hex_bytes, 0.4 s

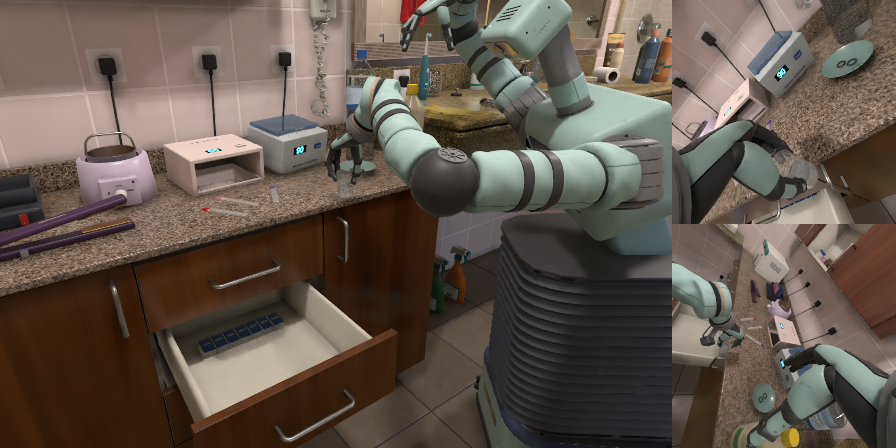R 202 27 1012, 0 100 0, -100 0 9, 81, tips 13 -10 103, 18 89 104, 3 90 105. L 18 288 895, 0 100 1, 76 0 -65, 30, tips 13 -16 105, 18 -58 105, 3 -58 105. Camera 673, 0 41 91, 100 1 0

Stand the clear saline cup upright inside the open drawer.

8068018008008008000008008008008008008008008008004D192FA5F8137F860CCEB800800800800800800800800800
